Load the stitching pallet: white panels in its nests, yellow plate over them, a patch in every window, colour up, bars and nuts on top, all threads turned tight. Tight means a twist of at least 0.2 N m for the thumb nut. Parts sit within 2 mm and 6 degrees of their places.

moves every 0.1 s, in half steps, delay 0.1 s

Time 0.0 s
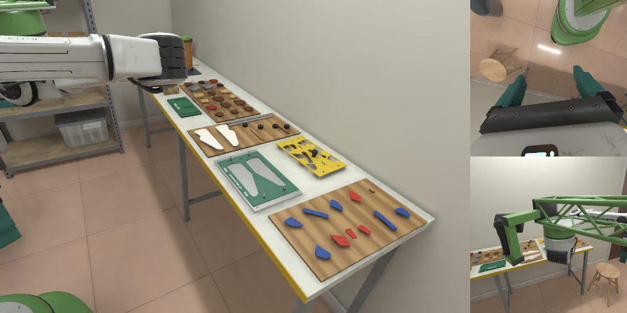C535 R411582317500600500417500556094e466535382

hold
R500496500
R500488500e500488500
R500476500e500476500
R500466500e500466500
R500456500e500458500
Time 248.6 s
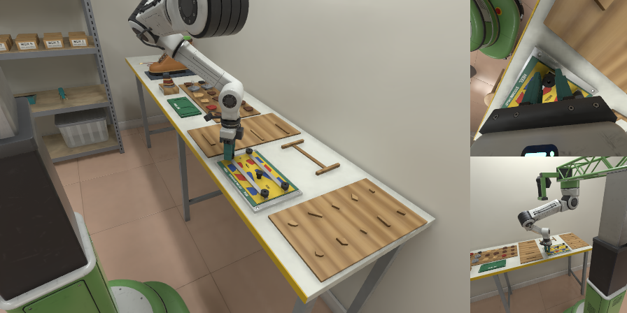C535 R501639452501600500526500596027e438531470

R514500491
R530500494
R526500495
hold
hold
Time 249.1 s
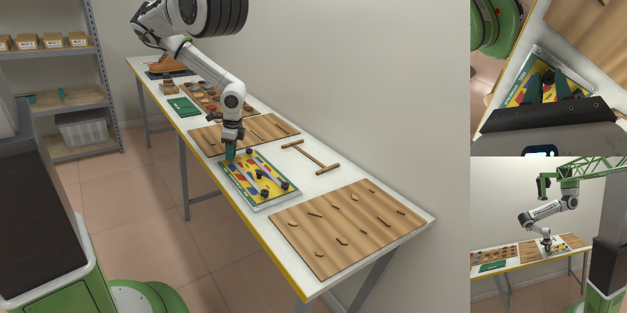C535 R504639451500600500527500596027e439532471

R499500498500500500473
hold
hold
R500498500
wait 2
R500498500500534500500
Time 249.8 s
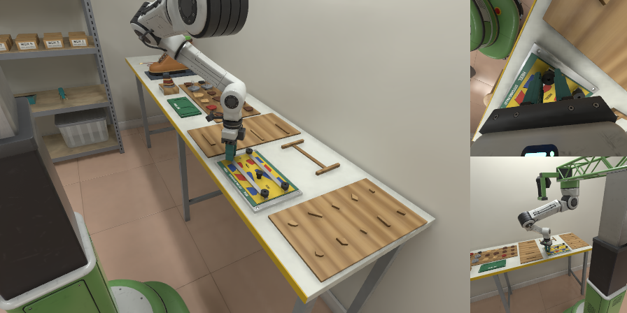C535 R504639451500600500527500596025e439532471

R500498500500568500500e533474526
R500498500501584502500e519482519
R500498500500580500500e512492509
R500498500500550500500
R500500500500518500500
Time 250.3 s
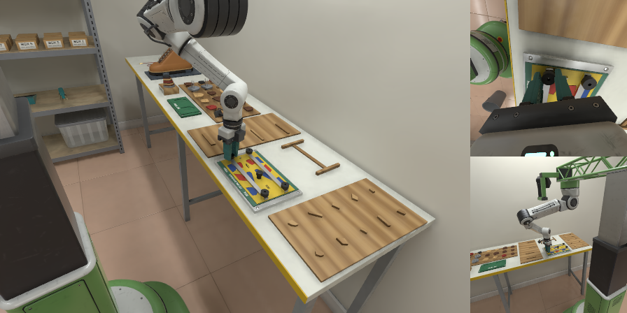C535 R504639451500600500572500570026e443529475

hold
hold
R500500500500546500500e499502498
R500500500500582500500e489506493
R500500500500562500500e491508493
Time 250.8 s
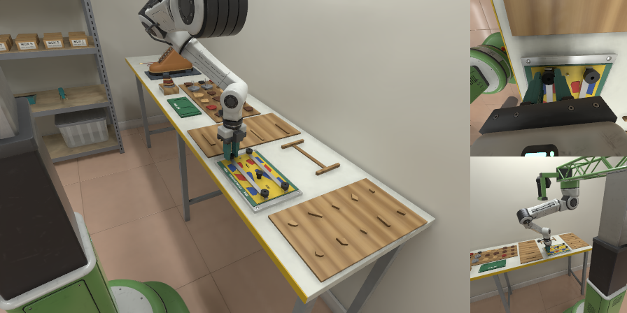C535 R504639451500600500589500545025e443529475

hold
hold
hold
hold
R499500498500504500510
R499500498500504500509
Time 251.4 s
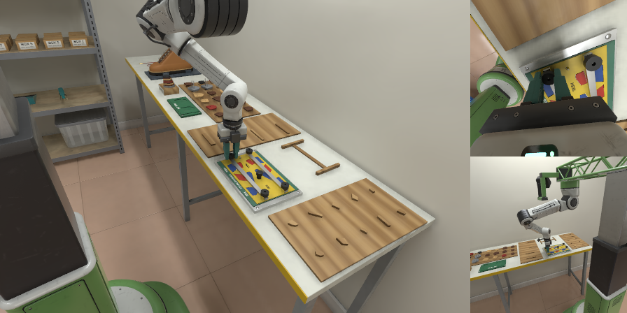C535 R504639451500600500596500530024e443529474

hold
hold
R500498500
hold
hold
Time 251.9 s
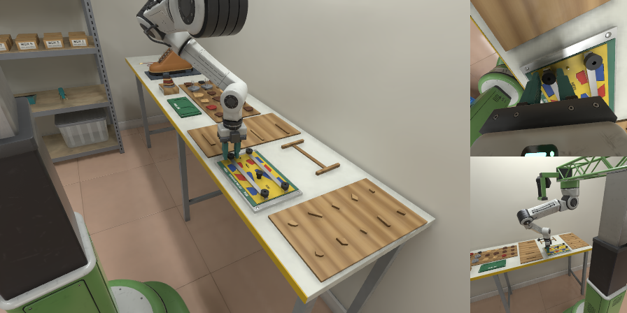C535 R504639451500600500596500528033e443529474

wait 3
R500490500
R500476500500500500527
R497456499
R495440498
R489432493e475452490
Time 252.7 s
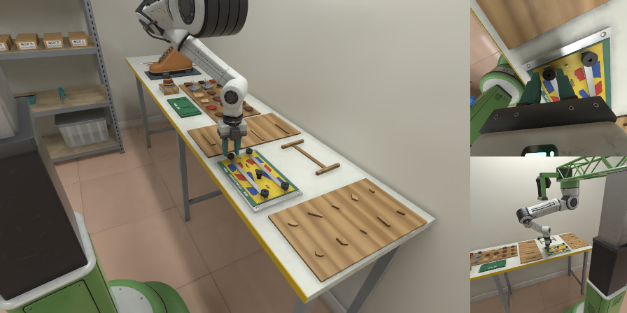C535 R503634451500600500596500528033e442525475

R479432488e453464470
R469432484e444458463
R463432479
R465438481
R471446483
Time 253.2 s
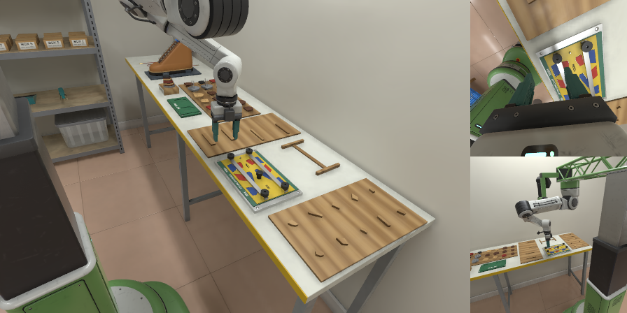C535 R496614447500600500596500528060e430507467

R481464490
R492482494
R497494499
hold
hold
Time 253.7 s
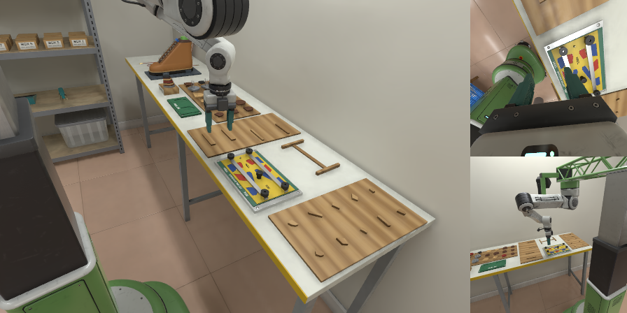C535 R493607445500600500596500528060e427501464

hold
hold
hold
hold
hold
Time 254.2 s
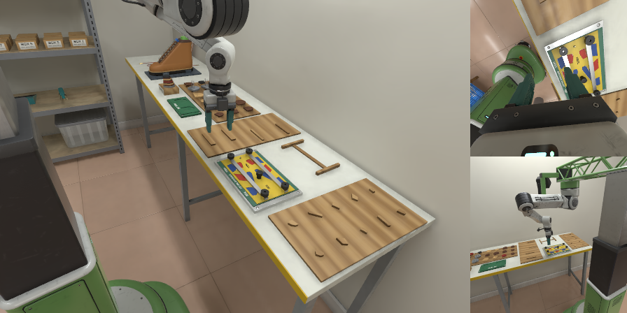C535 R493607445500600500596500528060e427501464

hold
hold
hold
hold
hold
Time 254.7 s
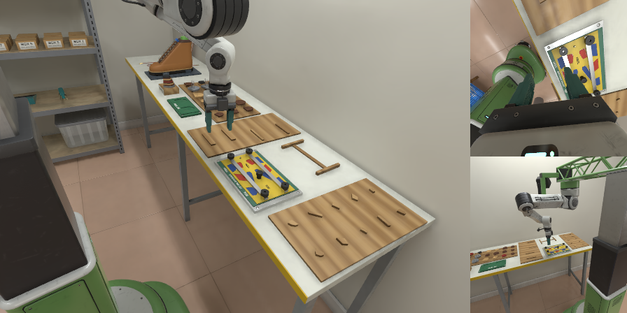C535 R493607445500600500596500528060e427501464

done
